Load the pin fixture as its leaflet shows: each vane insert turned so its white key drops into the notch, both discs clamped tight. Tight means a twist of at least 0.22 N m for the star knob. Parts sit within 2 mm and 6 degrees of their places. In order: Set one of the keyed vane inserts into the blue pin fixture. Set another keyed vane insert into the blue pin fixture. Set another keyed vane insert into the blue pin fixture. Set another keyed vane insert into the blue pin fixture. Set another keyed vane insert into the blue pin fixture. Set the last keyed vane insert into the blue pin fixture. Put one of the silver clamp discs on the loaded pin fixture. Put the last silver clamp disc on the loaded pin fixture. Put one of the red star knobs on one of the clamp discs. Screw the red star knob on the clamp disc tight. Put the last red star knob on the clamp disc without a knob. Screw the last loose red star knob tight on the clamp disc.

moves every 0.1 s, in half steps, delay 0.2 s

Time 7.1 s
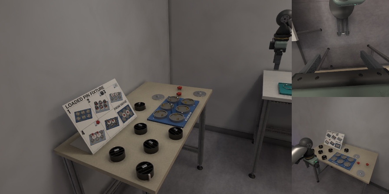C526 R661590497500600500452500412110e723577449

hold
B503500500
B511500500
B522500500
B533500500
B542500499
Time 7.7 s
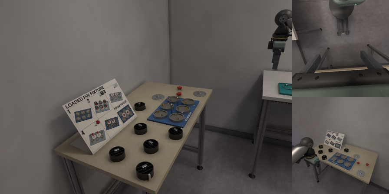C526 R658590498500600500452500412110e721577450

B549500499
B556500500
B561500500
B564500499
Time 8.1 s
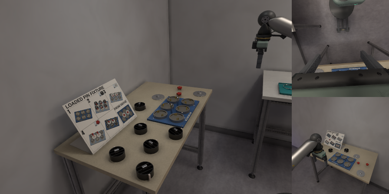C526 R641590508500600500451500413110e705577458

B564500499
B563500500
B561500500
B557500499
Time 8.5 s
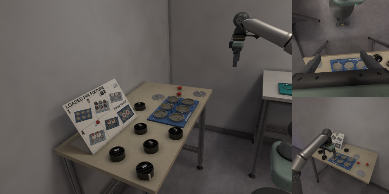C526 R616590522500600500451500413110e681577472

B552500499
B544501500
B535501500
hold
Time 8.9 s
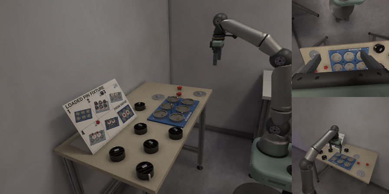C526 R594591535500600500451500413110e658577485

hold
hold
hold
hold
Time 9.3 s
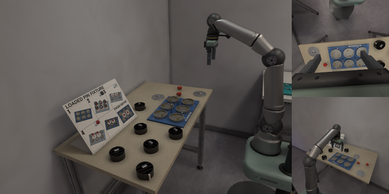C526 R589590537500600500451500413110e650577489

hold
hold
R495504496500500500496
R488512489
R472530474500496500500
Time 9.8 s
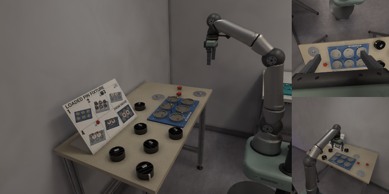C526 R589590537500600500451500413110e650577489

R457550458500494500500
R441566446500494500500
R431578436500494500500
R424582431500492500500
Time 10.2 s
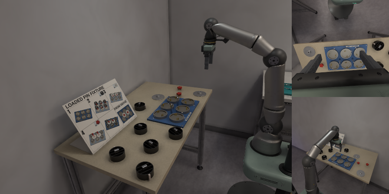C526 R583597532500600500453500412106e651577487

R425582429499492502500
R424584431499492502500
R424584431500492500500
R424584431500492500500
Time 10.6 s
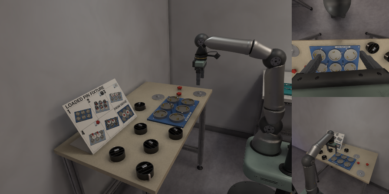C526 R567615517501600500458500409106e649577486

R425582429500492503500
R425582429500494503500
R424582431499494502500
R424584431499492502500
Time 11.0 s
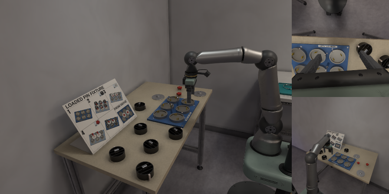C526 R550634501501600500464500407106e639579488

R427580433500492500500
R436570442500494500500
R447558453499494502500
R467536470
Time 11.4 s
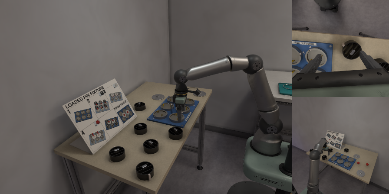C526 R534653485501600500469500405106e623584490

R482516487
R494504498
hold
hold
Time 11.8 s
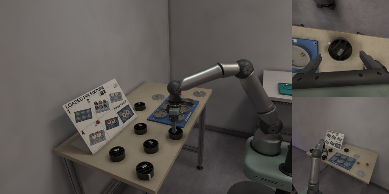C526 R526661478500600500472500404106e614589489

R502502501500500500494
R502508501
R502518501
R502530501
